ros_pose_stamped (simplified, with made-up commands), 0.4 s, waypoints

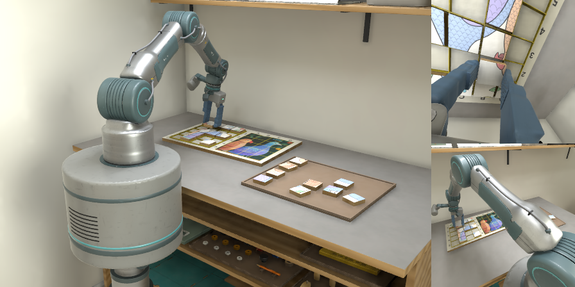R 717 202 56, 1 21 -98, 6 98 21, 46. Base. Camera -933 -968 652, 78 53 -33, 56 -83 0
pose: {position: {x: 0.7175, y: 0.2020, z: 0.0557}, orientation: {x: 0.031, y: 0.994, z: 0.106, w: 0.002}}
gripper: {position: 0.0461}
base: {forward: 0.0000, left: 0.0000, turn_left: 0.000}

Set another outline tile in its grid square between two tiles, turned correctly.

pose: {position: {x: 0.7177, y: 0.1996, z: 0.0556}, orientation: {x: 0.031, y: 0.994, z: 0.106, w: 0.002}}
gripper: {position: 0.0403}
base: {forward: 0.0002, left: 0.0001, turn_left: 0.000}
